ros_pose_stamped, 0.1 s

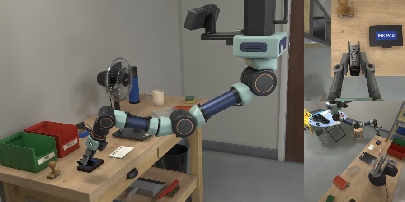R 622 376 919, 52 1 -85, 2 -100 0, 25. Base. Camera -328 1492 1574, 47 -84 -28, -88 -47 -6
pose: {position: {x: 0.6218, y: 0.3758, z: 0.9190}, orientation: {x: -0.963, y: -0.007, z: -0.270, w: 0.004}}
gripper: {position: 0.0250}
base: {forward: 0.0000, left: 0.0000, turn_left: 0.000}

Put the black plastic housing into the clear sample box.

pose: {position: {x: 0.6218, y: 0.3758, z: 0.9340}, orientation: {x: -0.963, y: -0.007, z: -0.270, w: 0.003}}
gripper: {position: 0.0153}
base: {forward: -0.0002, left: 0.0000, turn_left: 0.000}
